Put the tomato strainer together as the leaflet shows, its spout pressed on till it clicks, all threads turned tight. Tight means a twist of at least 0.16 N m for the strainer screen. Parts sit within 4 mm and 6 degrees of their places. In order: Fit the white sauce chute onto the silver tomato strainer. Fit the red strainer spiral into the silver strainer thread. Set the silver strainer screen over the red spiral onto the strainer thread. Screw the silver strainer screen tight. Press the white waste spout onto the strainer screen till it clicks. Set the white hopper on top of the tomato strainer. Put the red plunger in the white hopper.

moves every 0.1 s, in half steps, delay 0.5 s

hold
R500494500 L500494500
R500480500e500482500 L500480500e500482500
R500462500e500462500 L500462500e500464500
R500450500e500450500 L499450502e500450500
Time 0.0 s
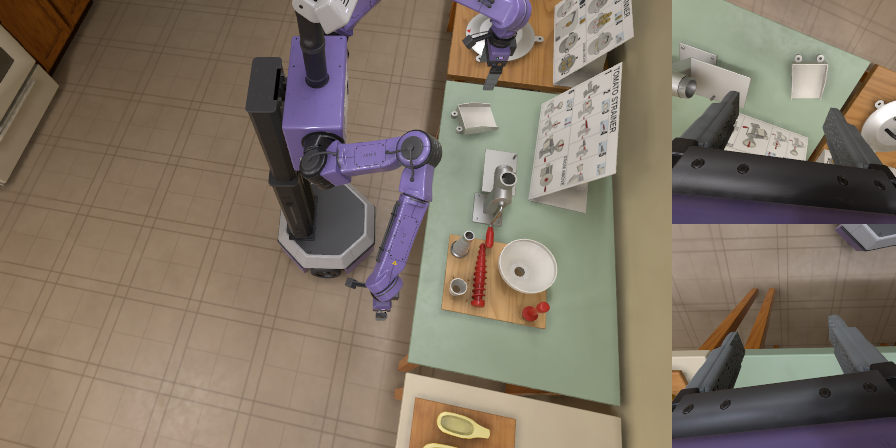C568 R514817314500600500503500600094e535725386 L593755469500600500503500600094e521703513

R499450502e500450500 L497450501e500450500
R499458502e501456498 L500460500e500454500
R500476500e501472498 L500476500e500470500
hold
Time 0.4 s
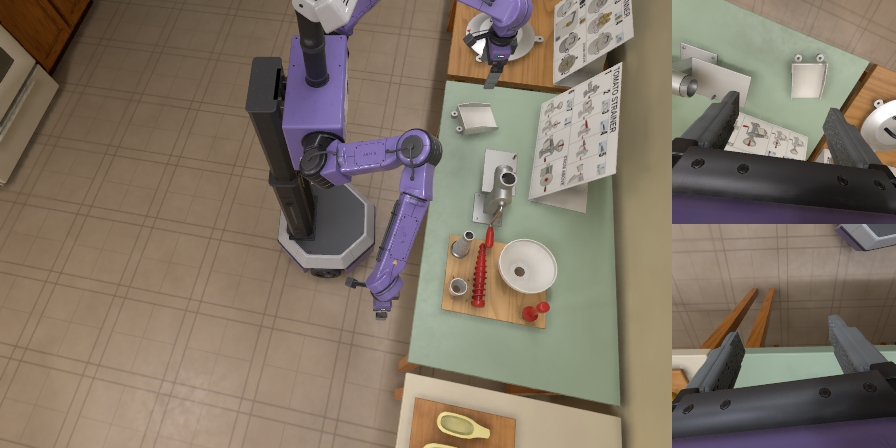C568 R514814314500600500503500600094e535721386 L593751469500600500503500600094e521700513

L500500500
hold
hold
hold
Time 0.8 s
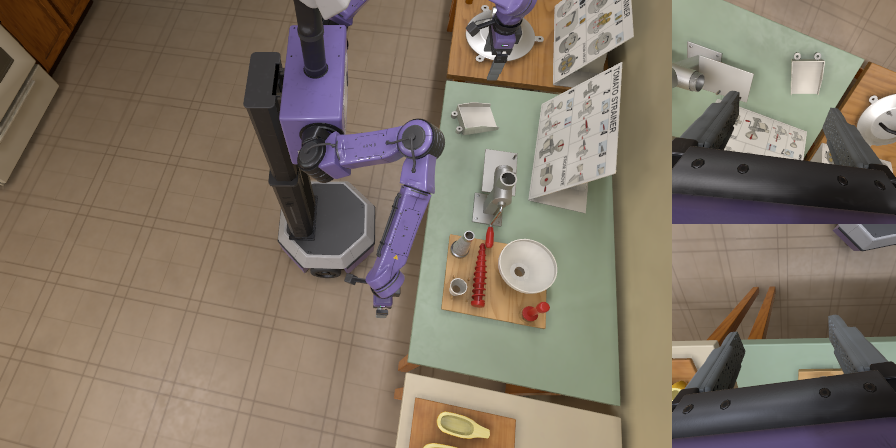C568 R514806314500600500503500600094e535713386 L593743469500600500503500600094e521692513

B500500499
B500500494
B500500487
B500500478
R497500498 B500500470
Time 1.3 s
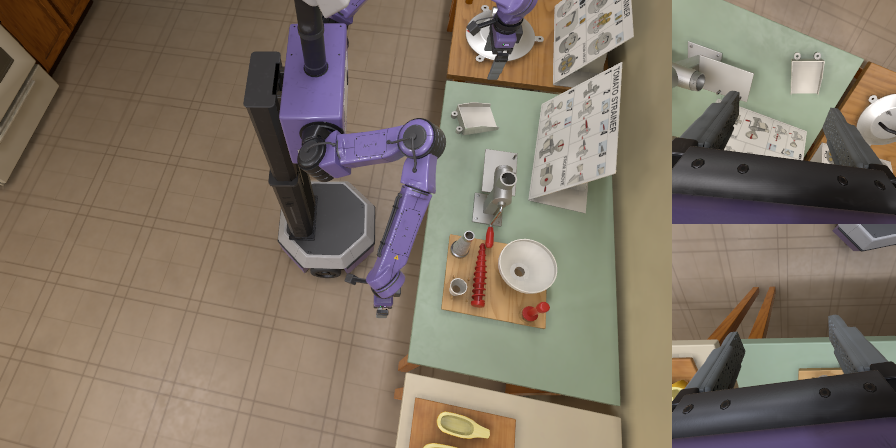C568 R514806314500600500503500600094e535713386 L593744469500600500503500600094e521692513

B500500462
L499498497 B500500456
L499500497 B500500450
L499500497 B500500443
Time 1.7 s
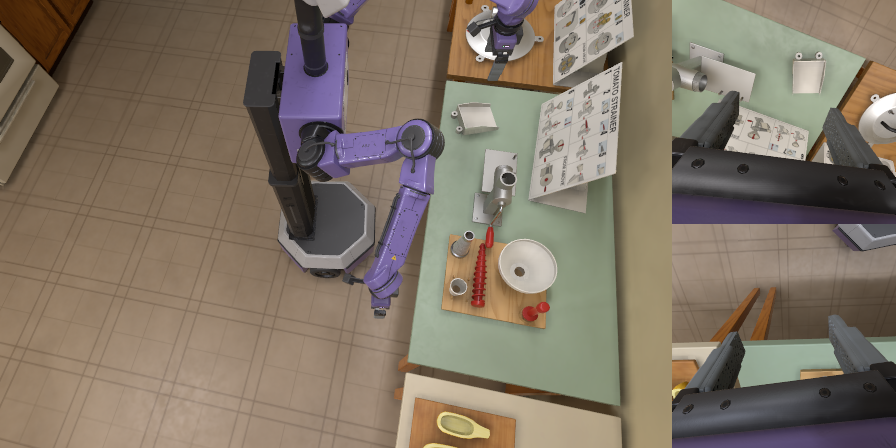C568 R510806312500600500506500600094e532713383 L594744466500600500506500600094e523692511

R498500499 B500500437
B500500432
B500500428
R497500501 B500500424
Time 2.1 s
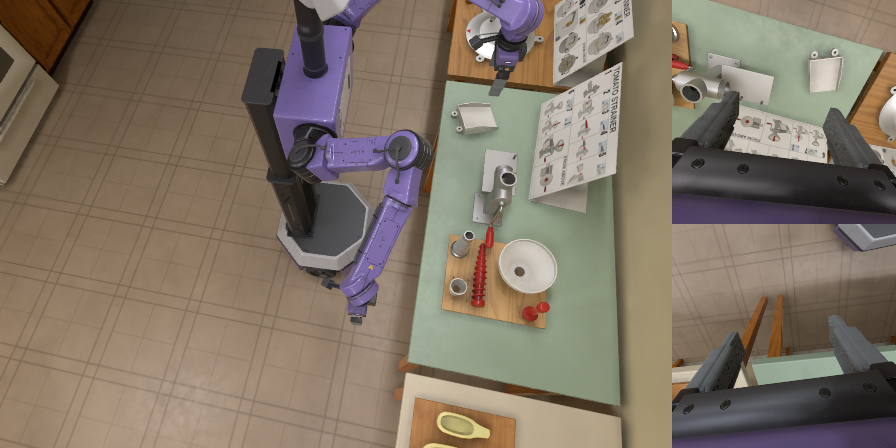C568 R492806307500600500517500598094e522713374 L594743450500600500517500598094e529692501

B500500421
B500500419
B500500417
L498500499 B500500416
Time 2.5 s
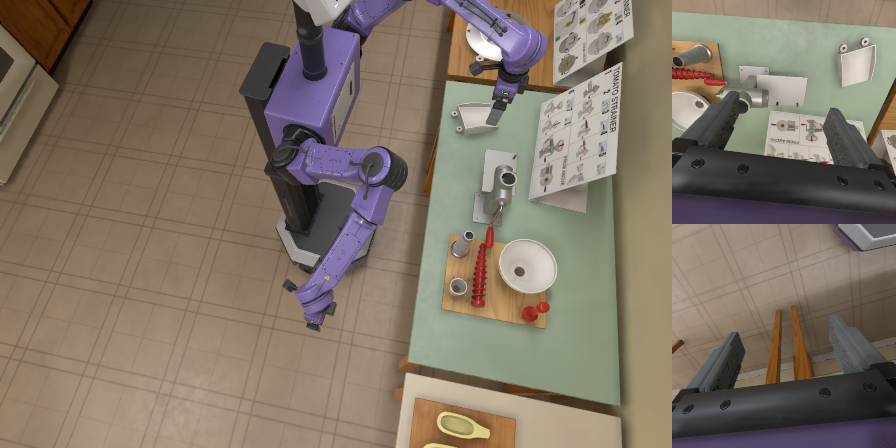C568 R463806303500600500536500593094e504713362 L589744423500600500536500593094e537692486

B500500416
B500500416
B500500418
B500500420
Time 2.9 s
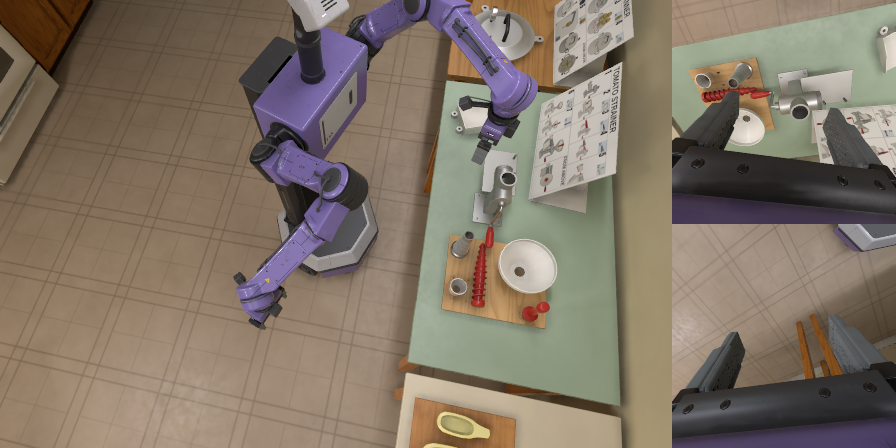C568 R426806306500600500557500582094e480713354 L578744393500600500557500582094e541692466

L501498503 B500500423
B500500426
B500500431
B500500436
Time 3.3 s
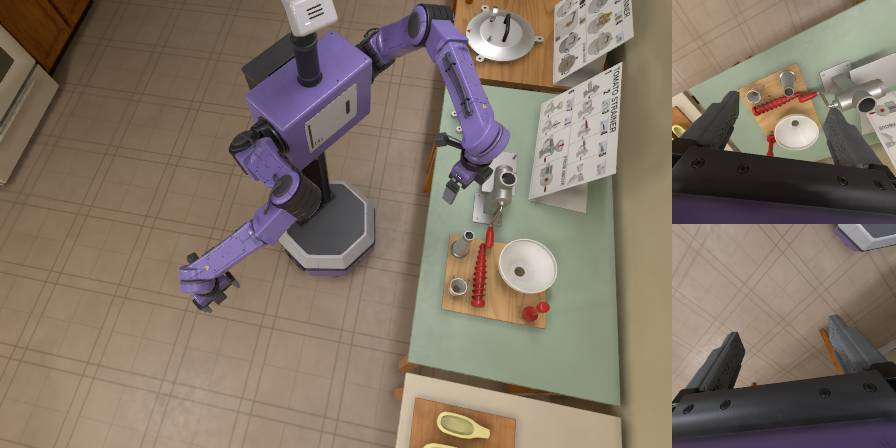C568 R388806319500600500576500565094e453713351 L557744364500600500576500565094e540692444

B500500442
B500500448
R503498499 L503500502 B500500454
B500500461
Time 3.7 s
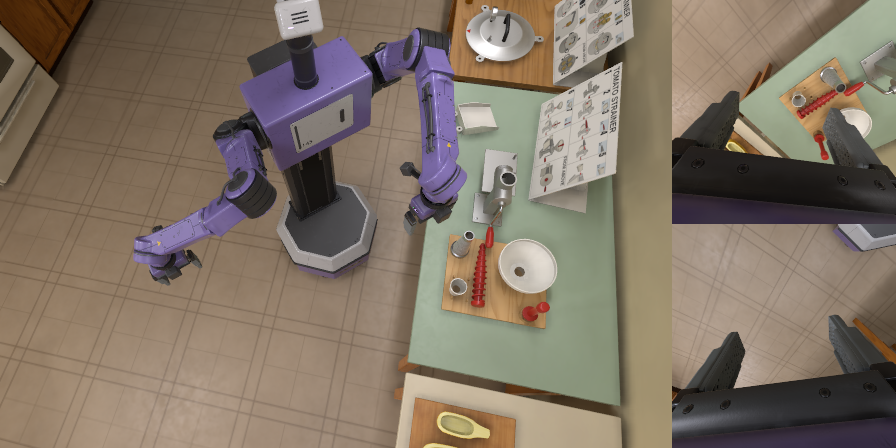C568 R359806338500600500589500546094e429713355 L533743344500600500589500546094e535692426

B500500468
R503500499 B500500476
B500500484
R503500499 L504500500 B500500492
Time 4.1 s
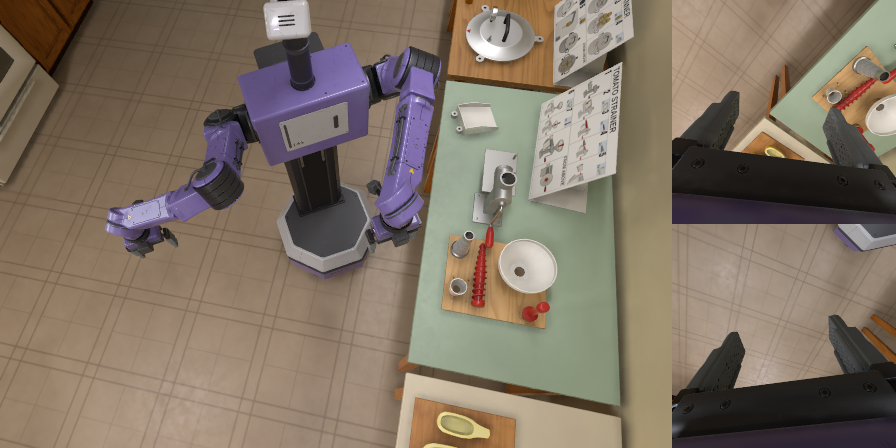C568 R340806356500600500595500531094e413713361 L513743333500600500595500531094e529692414

B504500498
B515500500
B529500501
B543500501
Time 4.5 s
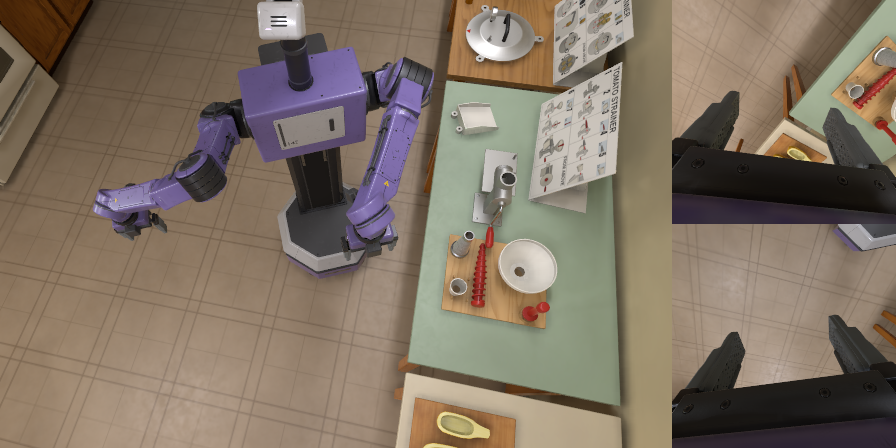C568 R331806367500600500598500522094e406713364 L502743329500600500598500522094e526692409

B553500501
B558500500
B560500500
B557500500
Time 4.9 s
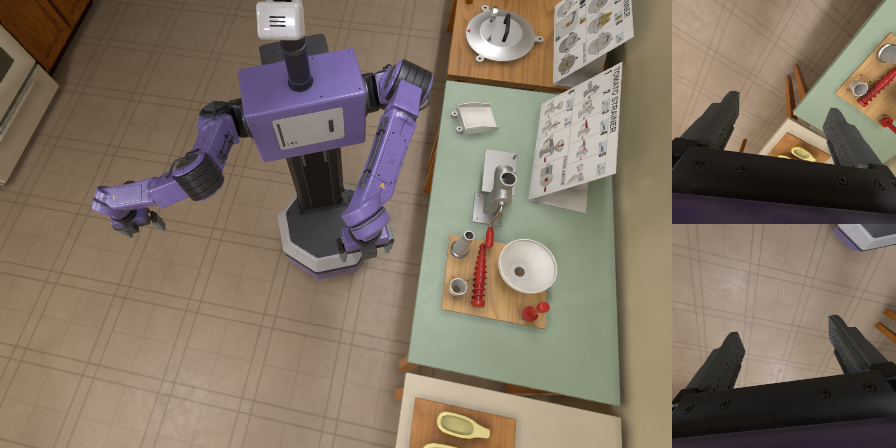C568 R331805365500600499598500521094e407713358 L502743326500600499598500521094e527692403

R500498504 B550500500
B540500500
B528500500
L498496508 B513500500
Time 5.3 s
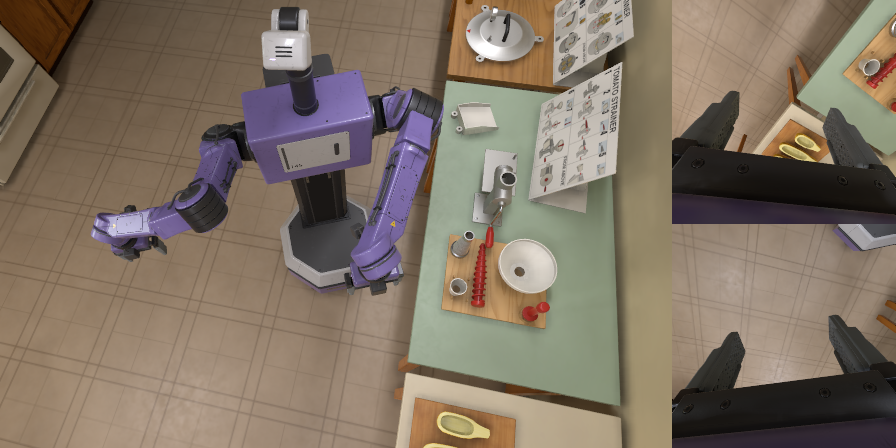C568 R337806341500600500598500521094e412713335 L507744301500600500598500521094e532692379

B503500505
B499500515
B499500528
R504498498 L505502498 B500500540
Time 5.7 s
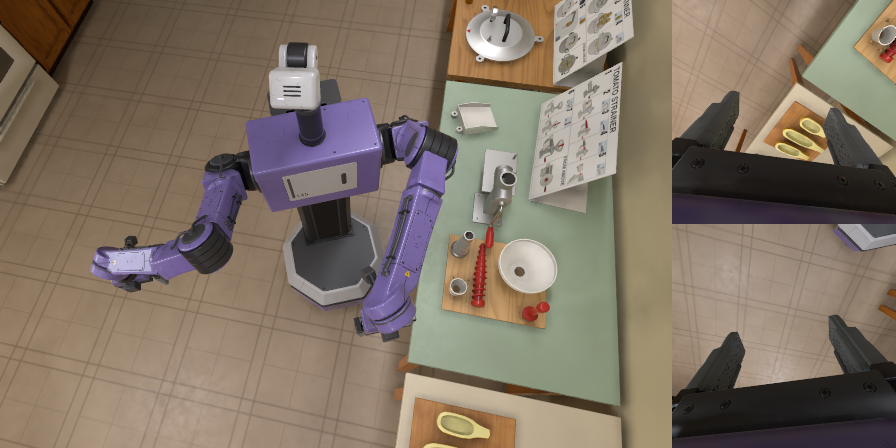C568 R341806320500600500598500521094e416713317 L512744281500600500598500521094e536692361

R507500492 B500500550
L507504495 B500500559
R503498499 B500500567
L502496508 B500500573
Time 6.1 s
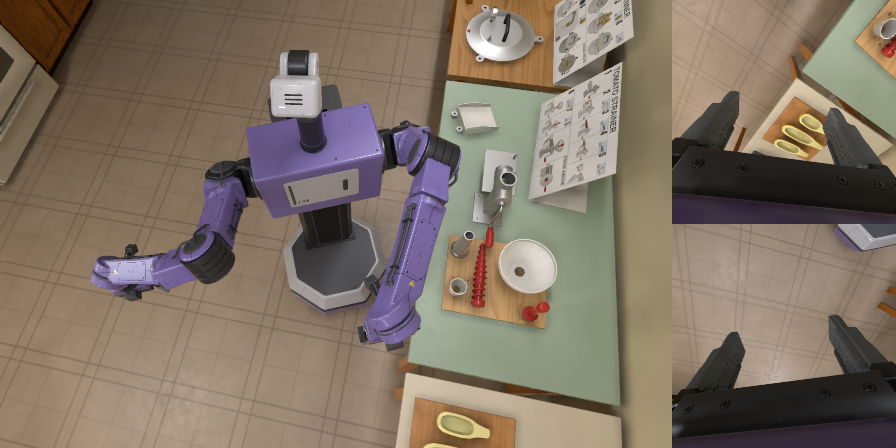C568 R343806317500600500597500524094e420713315 L515743282500600500597500524094e538692364

R501498503 B500500576
B500500578
B500500578
B500500575
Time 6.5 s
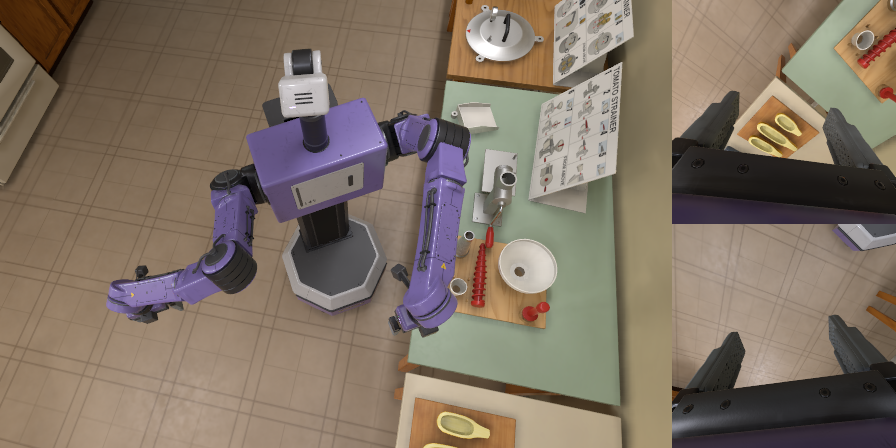C568 R361806297500600500592500539094e438713308 L535744290500600500592500539094e545692377

B500500570
B500500564
B500500556
B500500546
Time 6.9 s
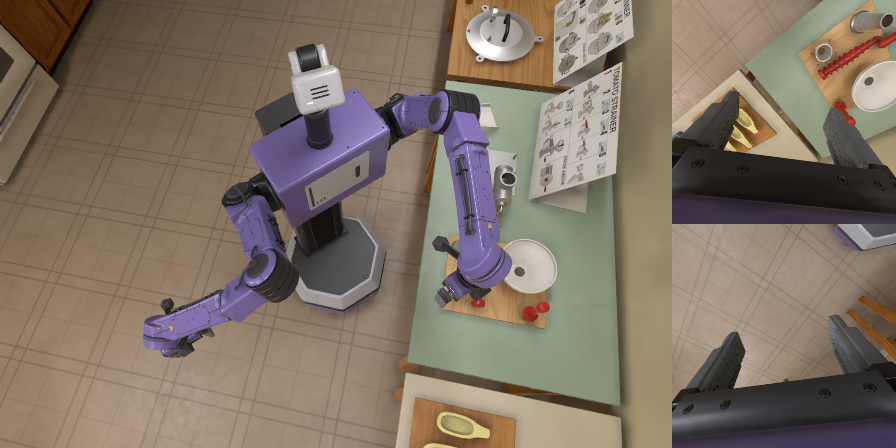C568 R389806276500600500581500559094e462713304 L561743310500600500581500559094e551692396

R498500499 L498500496 B500500535
R496500500 B500500523
B500500510
L495498497
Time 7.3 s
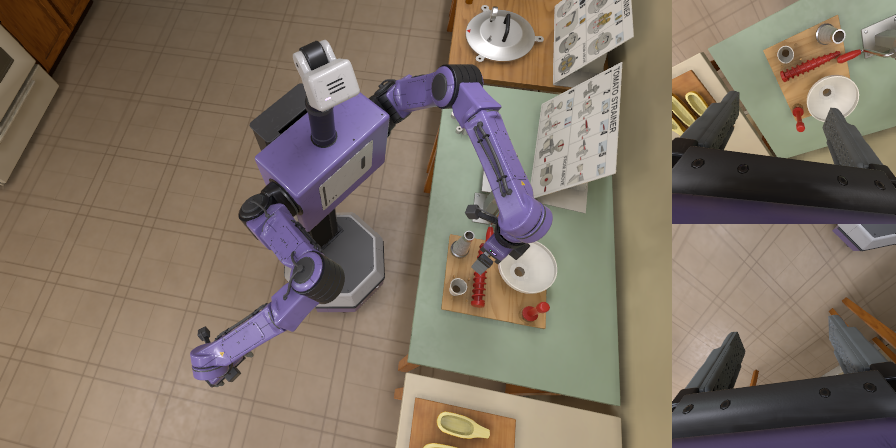C568 R418806263500600500567500574094e483713305 L579743331500600500567500574094e552692412

hold
L498500499
R500500500
hold
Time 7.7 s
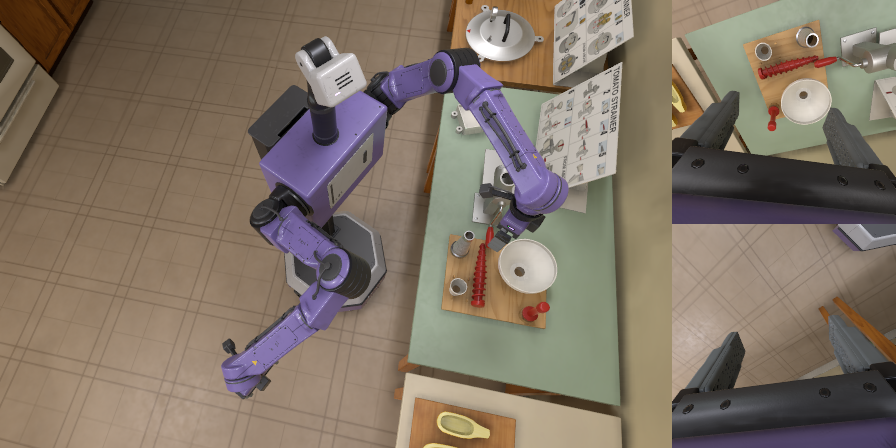C568 R432806259500600500560500580094e491713307 L586744342500600500560500580094e552692419

hold
hold
hold
L501490507500514500500
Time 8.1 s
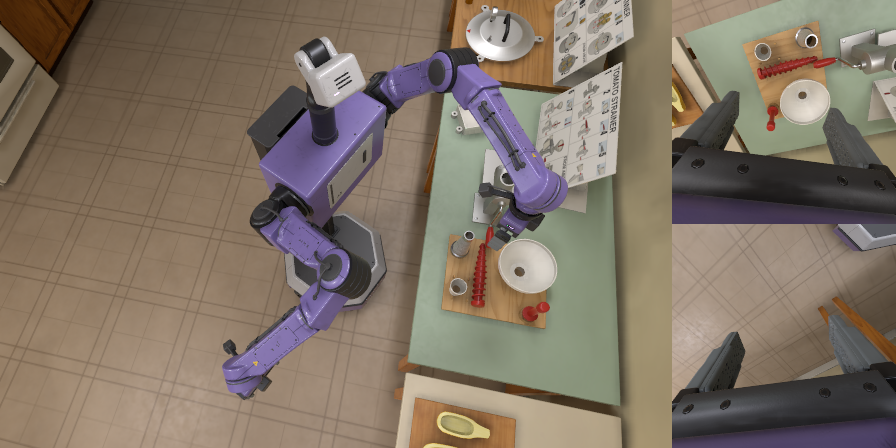C568 R431806259500600500560500580094e490713306 L585743341500600500560500580094e551692418

L503478515499530497500
L506466526499546497500
L504458534500556496500
L505456540500562496500
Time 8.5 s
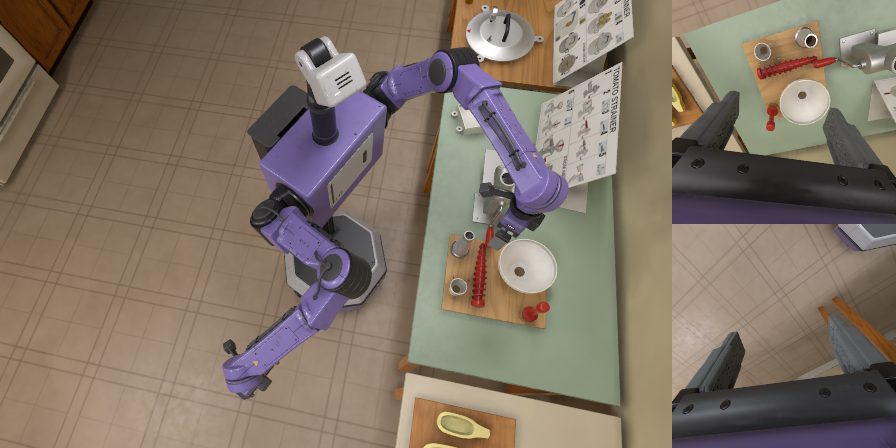C568 R431806259500600500560500580094e490713306 L586743342500600500560500580094e551692418

L506458542502566497500
L508460543502566497500
L508464546503566495500
L509468549503564495500e521500551
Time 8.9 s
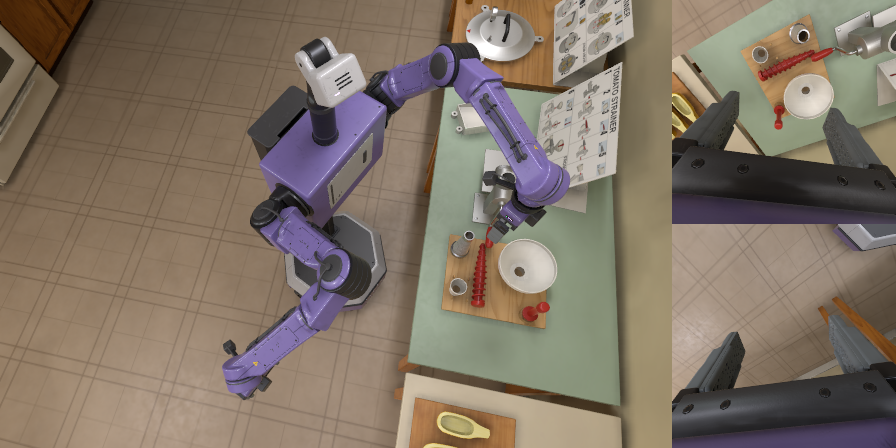C568 R431806259500600500560500580094e490713306 L586738346502600499579499562094e553690423

L507472552503566495500e524502555
L508476555505566496500e524506555
L508480555505566496500e521506556
L508486555505564496500e523512557
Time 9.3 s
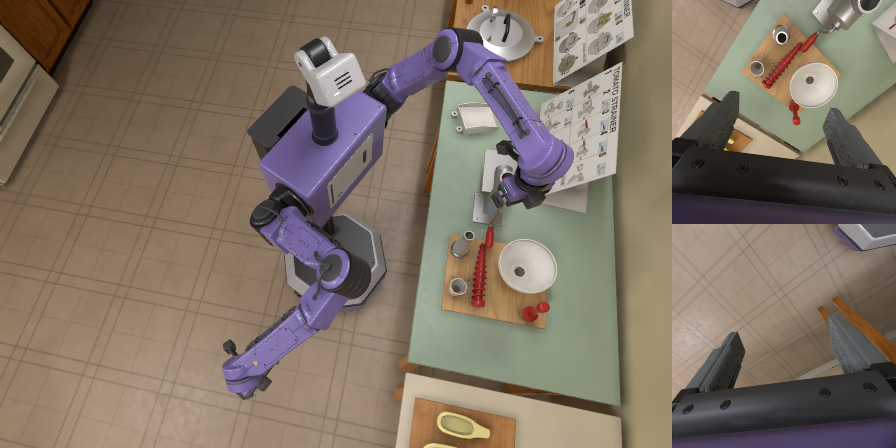C568 R431806259500600500560500580094e490713306 L588730354505600499597496523094e555688432

L510492556506564494500e524514559
L509498558506564494500e525520560
L509504558506564494500e528524560
L507514557507564495500
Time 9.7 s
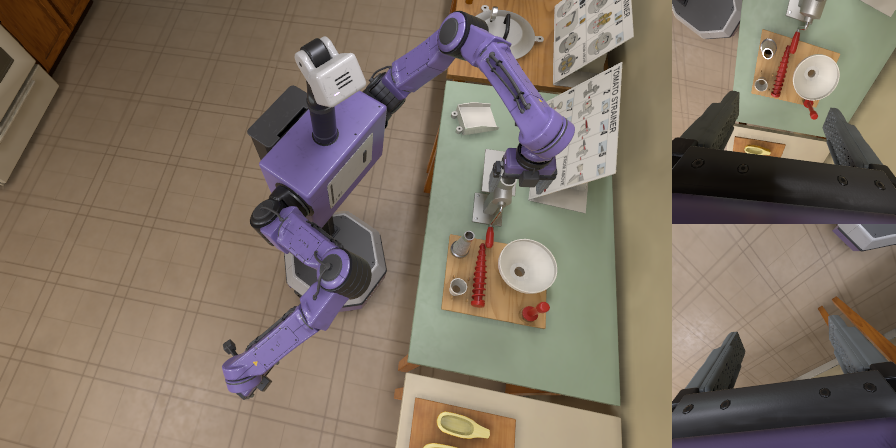C568 R431806259500600500560500580094e490713306 L589726364507600498598493479094e559689442

L507524552507564495500
L507534548507566495500
L508540543507566495500
L506544538510564494500
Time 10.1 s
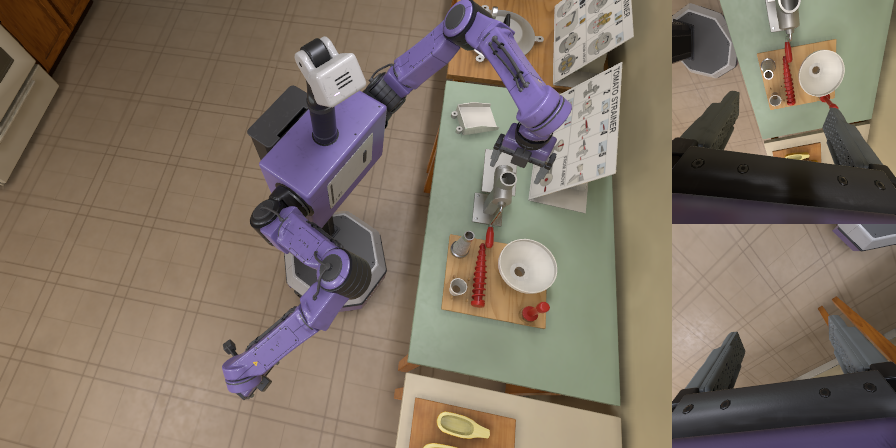C568 R431806259500600500560500580094e490713306 L591725375511599498580490440094e564693454

L505546535510564494500e529552537
L505548532510564494500
L504550530510564494500
L505552528510564494500
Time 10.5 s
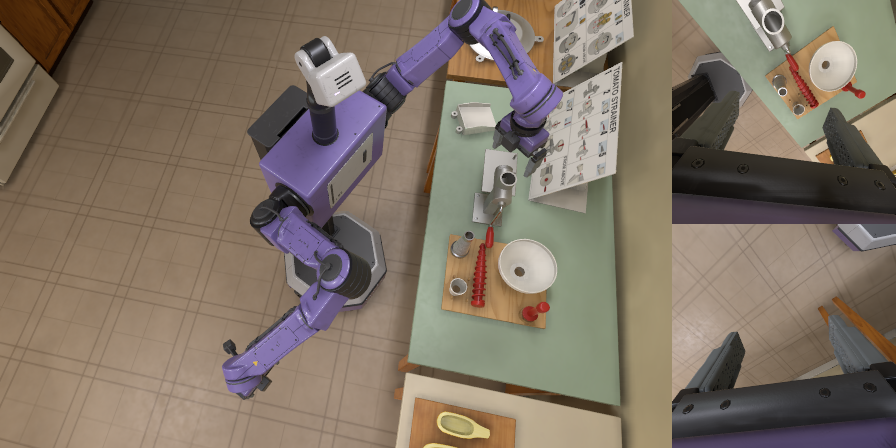C568 R431806259500600500560500580094e490713306 L592731384513599497547491412094e570700465

L504554525510564494500
L505554524510564494500
L503554523511564493500
L504554521513564494500
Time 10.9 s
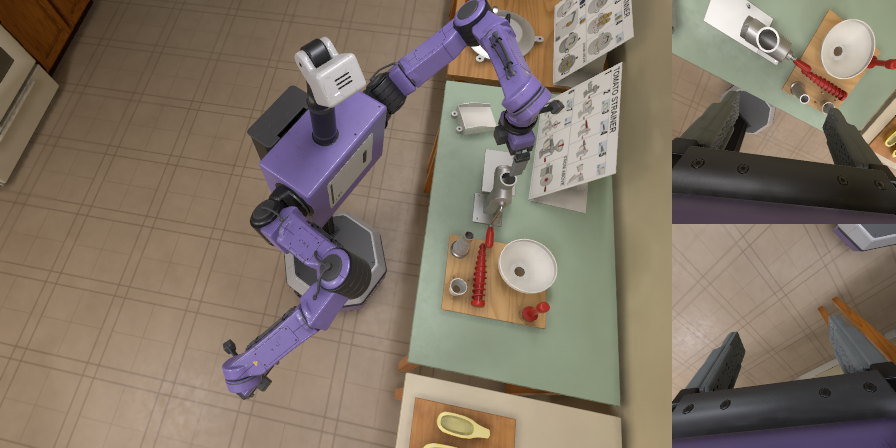C568 R431806259500600500560500580094e490713306 L593740390516599497506496400094e575710472

L503554520513564494500
L504556518513564494500e509548521
L504556518513564494500e508552523
L504556518513564494500
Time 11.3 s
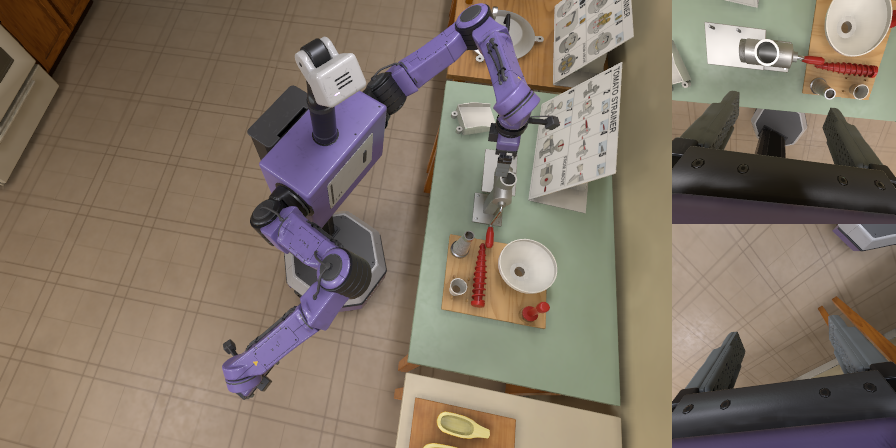C568 R431806259500600500560500580094e490713306 L594750395519598496464504407094e578719478

L502556517513564494500
L503554515513562494500
L501550514513558494500
L502542513513548494500
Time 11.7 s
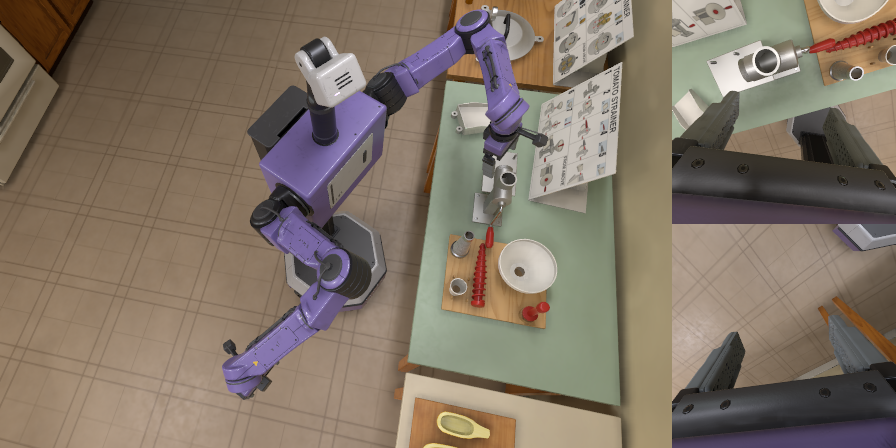C568 R431806259500600500560500580094e490713306 L594761399522597496429513431094e579728482

L501532510510538494500
L502518505505522498500
L499508502
hold
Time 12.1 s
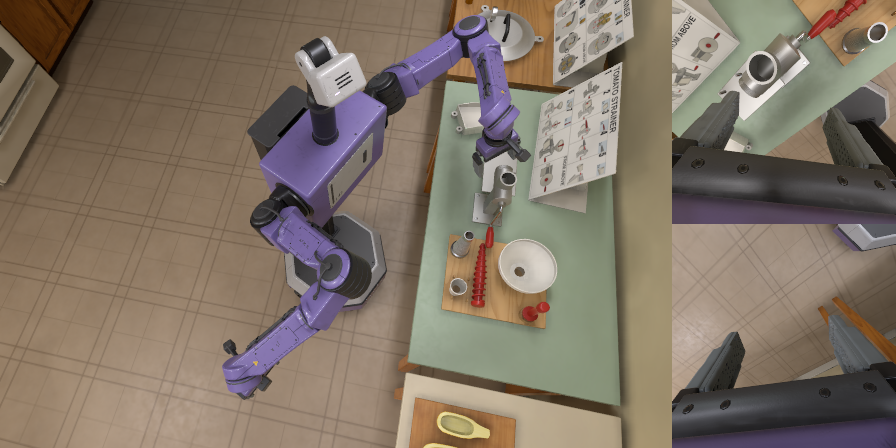C568 R431806259500600500560500580094e490713306 L595771402524597495408521466094e579735486

hold
hold
L520510521496486502500
L543522545494472506500
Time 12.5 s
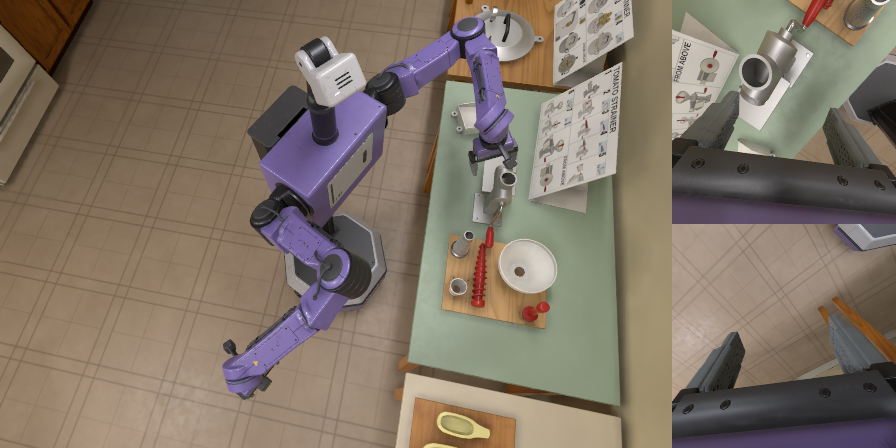C568 R431806259500600500560500580094e490713306 L595775403525597495404524484094e578738488

L560534576492456509500
L566536598490448510500
L561534615490444510500
L552528624491442511500
L539522630493442512500
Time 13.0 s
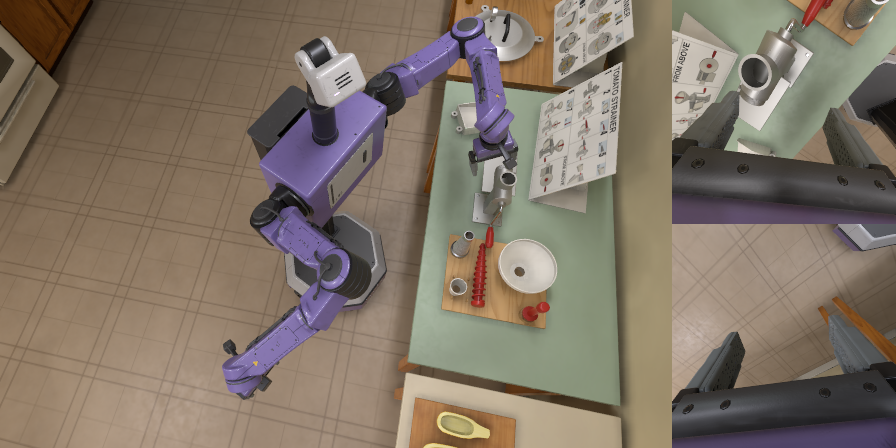C568 R431806259500600500560500580094e490713306 L597776405525597495405523479094e576740491

L529518631494442510500
L518522634494442510500
L510532632496440511460e424528544
L499548628496440511460
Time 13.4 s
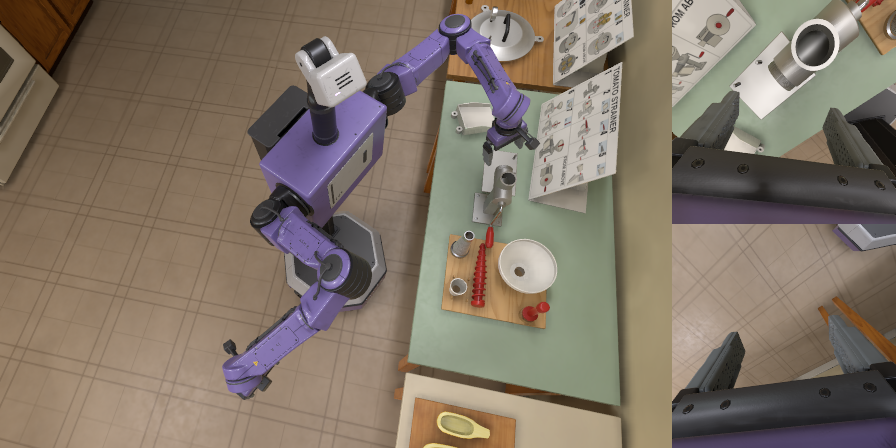C568 R432806259500600500560500580094e490713306 L609783424519598496416514447094e566747503

L487564619499440511460
L476584604499440511477
L467598587501442510500
L468606569501444510500
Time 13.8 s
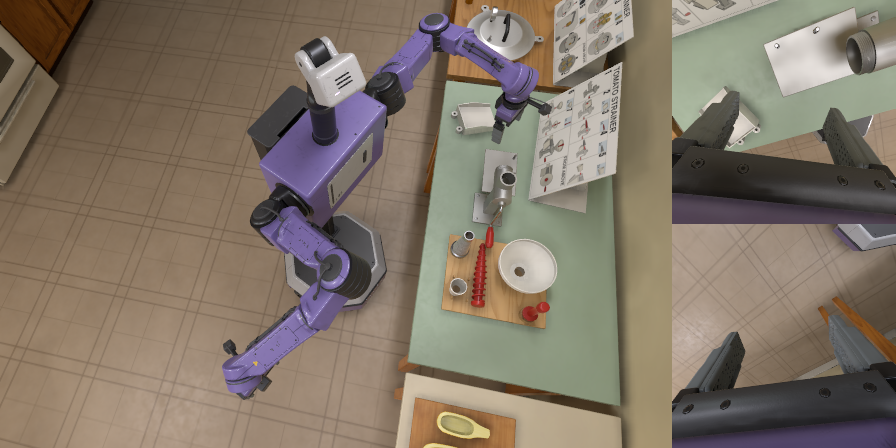C568 R431806259500600500560500580094e490713306 L614787448513599497442505419094e552755513

L473604551500448509500
L482594531501456507500
L490576517502466505500
L496546507501480503500
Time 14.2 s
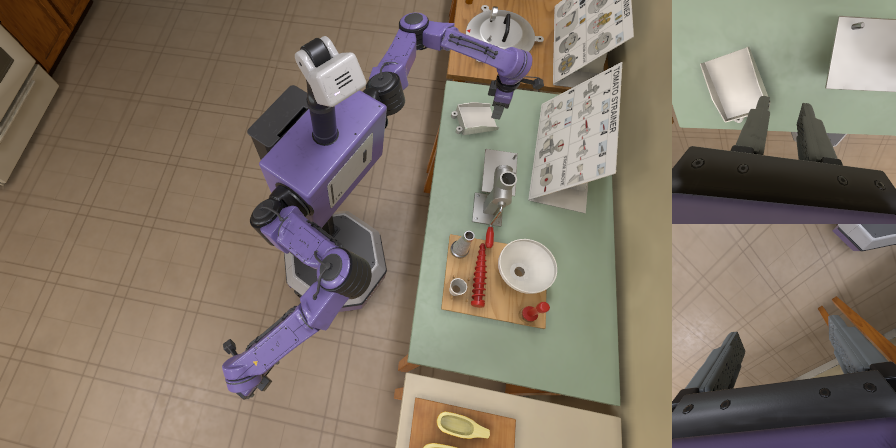C568 R431806259500600500560500580094e490713306 L611801470506600498478500403032e538759518

hold
hold
hold
hold
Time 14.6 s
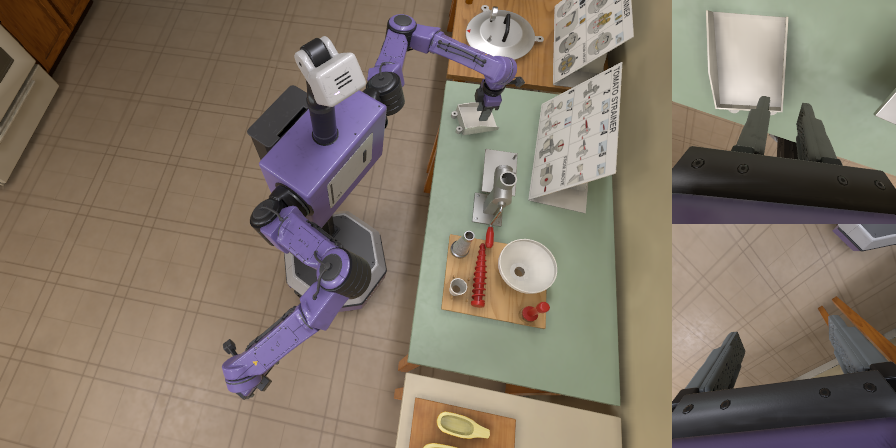C568 R431806259500600500560500580094e490713306 L607820479500600500510500400032e533761519

hold
L497518494
L495536488e504510498
L494548490e504510498
